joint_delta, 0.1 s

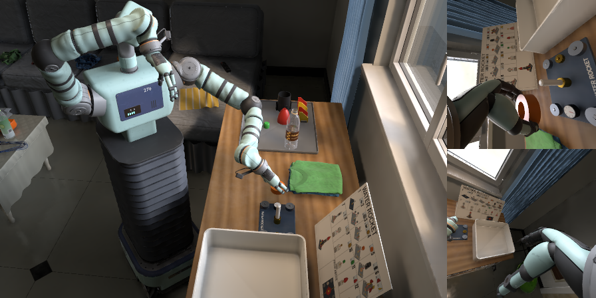R joints 149 48 -90 90 -103 105 -142, 405 -10 643, 0 0 -100, 100 0 0, 81, tips 13 -10 103, 18 89 104, 3 90 105. L joints 49 49 -52 90 51 -106 78, 560 337 161, -9 53 -84, -99 -16 1, 48, tips 13 -8 104, 18 -68 105, 3 -69 105. Torso joints 293. Base. Camera 1364 -400 1242, -66 40 -63, 54 84 -2

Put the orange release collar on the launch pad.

R501500500500500501500500 L535457471420454600424485t500489499i500506499m500505499
